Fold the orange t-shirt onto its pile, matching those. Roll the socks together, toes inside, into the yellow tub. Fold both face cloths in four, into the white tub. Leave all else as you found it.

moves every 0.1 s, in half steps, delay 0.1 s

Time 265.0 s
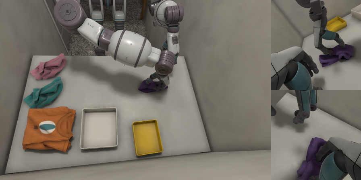C565 R549693351454588505588547491033t521531653i530584654m506585654e445618383 L568679388500600500465500594042t521473653i530411655m506411655e561680512

R514492500499500492500
R518490499500500490500
R518488499498500486500
R514484498497500479500
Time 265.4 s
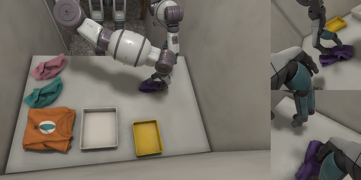C565 R551692351458590504590543491033t521531653i530584654m506585654e444618383 L568678388500600500465500594042t521473653i530411655m506411655e561680512

R506484499498500475500
R496486499498500471500e438518499
R490486500499500469500
R486488500497500469500
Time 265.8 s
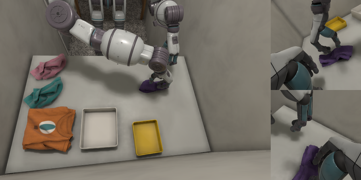C565 R553688350475597502596525490033t521531653i530584654m506585654e436621383 L568678388500600500465500594042t521473653i530411655m506411655e561680512

R484492502498500473500
R484496502499500480500
R486498500498500486500
R492500501499500492500
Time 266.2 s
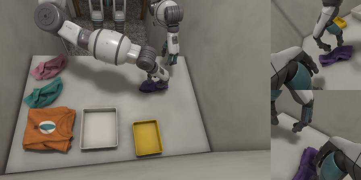C565 R551687350492600501599508490033t521531653i530584654m506585654e423626385 L568678388500600500465500594042t521473653i530411655m506411655e561680512

R496500499501500496500
hold
hold
R499506504500498502500t500497500i500503500m500503500
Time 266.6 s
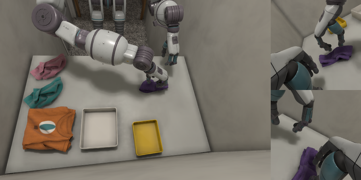C565 R550687350495600500599505490033t521531653i530584654m506585654e419628385 L568678388500600500465500594042t521473653i530411655m506411655e561680512

R499508506501496504500
R498514510501496506500i500503500
R498516510501496508500
R498522512501494508500
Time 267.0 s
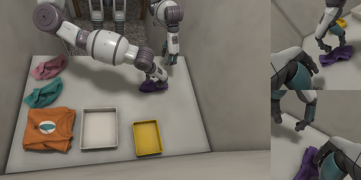C565 R550689352492600501599508493039t521528653i530588654m506588654e420628385 L568678388500600500465500594042t521473653i530411655m506411655e561680512

R501522508501492508500
R499526506499494506500
R500526502499496504500
R500526500500498500500
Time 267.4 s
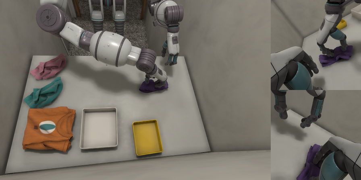C565 R549694353487599500599513497039t521528653i530588655m506588654e423628386 L568678388500600500465500594042t521473653i530411655m506411655e561680512

R500520500
R498518500
R500514500
R500508500500500498500
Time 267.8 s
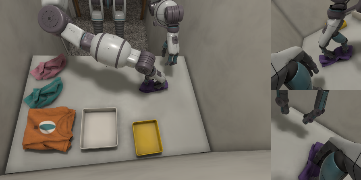C565 R549697353487599500599513497039t521528653i530588655m506588654e424630387 L568678388500600500465500594042t521473653i530411655m506411655e561680512

hold
hold
hold
R504500501t500503500i500497500m500497500
R506502501t500504500i500495500m500496500
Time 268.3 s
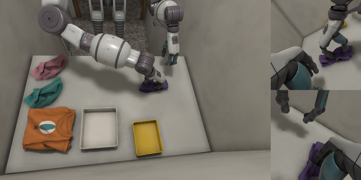C565 R549698353488599500599512497039t521528653i530588654m506588654e424631387 L568678388500600500465500594042t521473653i530411655m506411655e561680512

R506502501500500502500m500496500
R506502499t500503500i500495500m500496500
R506500499t500503500i500495500m500496500
R506500499i500495500m500496500
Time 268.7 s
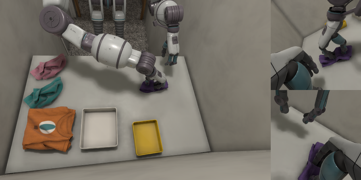C565 R551699353487599500599513497030t521532653i530582655m506583654e425631387 L568678388500600500465500594042t521473653i530411655m506411655e561680512

R504500499t500503500i500495500m500496500
R506500499t500503500i500495500m500496500
R506502501t500503500i500495500m500496500
R506502501500500502500t500504500i500495500m500496500
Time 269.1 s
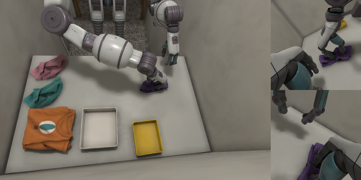C565 R552699353487599500599513497021t521535653i530576655m506578654e427630387 L568678388500600500465500594042t521473653i530411655m506411655e561680512

R506502501i500495500m500496500
R506500499t500504500i500494500m500495500
R506500501t500504500i500494500m500495500
R506500501t500504500i500494499m500495500
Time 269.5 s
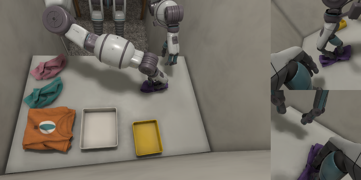C565 R553699353486599500599514497013t522538653i530571655m506573654e428630387 L568678388500600500465500594042t521473653i530411655m506411655e561680512

Rt500505500i500493499m500495500
Rt500505500m500495500
Rt500506500i500495499m500495500
Rt500505500m500495500
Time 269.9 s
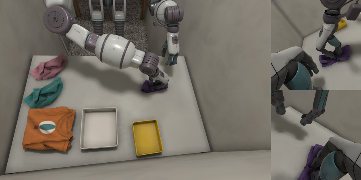C565 R554699353486599500599514497003t521542654i530565655m506566655e429630387 L568678388500600500465500594042t521473653i530411655m506411655e561680512

Rt501508498i500494498m500498499
Rt502519494i499487495m500495497
Rt503529489i498480492m501492495
Rt503531488i498479491m501491496
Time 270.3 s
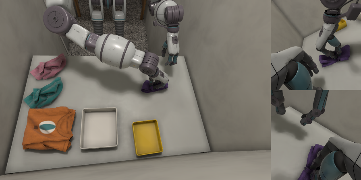C565 R554699353486599500599514497000t521543654i531564655m506563654e429630387 L568678388500600500465500594042t521473653i530411655m506411655e561680512

hold
hold
R500494498500502502500i498479491
R498486498e499486492
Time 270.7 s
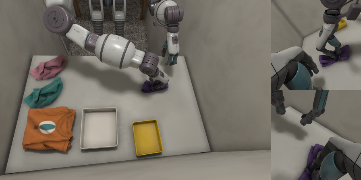C565 R554699353486599500599514497000t520545654i530563655m506562654e429630387 L568678389500600500465500594042t521473653i530411655m506411655e561680512

R498480498500504502500i499479491
R496478497500506502500
R494474499502506502500
R490468498501506504500t505531488
